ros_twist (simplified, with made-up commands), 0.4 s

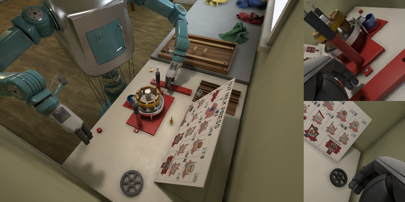R 523 -360 997, 0 0 -100, 98 17 0, 33, tips 15 23 125, 21 71 125, 4 71 125. L 450 162 815, 1 1 -100, -36 93 0, 50, tips 15 -15 124, 21 -79 125, 4 -79 125. Base. Camera 891 -335 1482, -50 39 -78, 67 74 -6

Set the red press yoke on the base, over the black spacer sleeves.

right_twist: {linear: {x: 0.000, y: 0.000, z: 0.000}, angular: {x: 0.00, y: 0.00, z: 0.00}}
right_gripper: {position: 0.033}
right_thumb: {thumb_x: 0.000, thumb_y: 0.000, thumb_z: 0.000}
right_index: {index_x: 0.000, index_y: 0.000, index_z: 0.000}
right_middle: {middle_x: 0.000, middle_y: 0.000, middle_z: 0.000}
left_twist: {linear: {x: -0.002, y: 0.000, z: -0.043}, angular: {x: 0.00, y: 0.00, z: 0.00}}
left_gripper: {position: 0.050}
left_thumb: {thumb_x: 0.000, thumb_y: 0.000, thumb_z: 0.000}
left_index: {index_x: 0.000, index_y: 0.000, index_z: 0.000}
left_middle: {middle_x: 0.000, middle_y: 0.000, middle_z: 0.000}
cmd_vel: {linear: {x: 0.000, y: 0.000}, angular: {z: 0.000}}
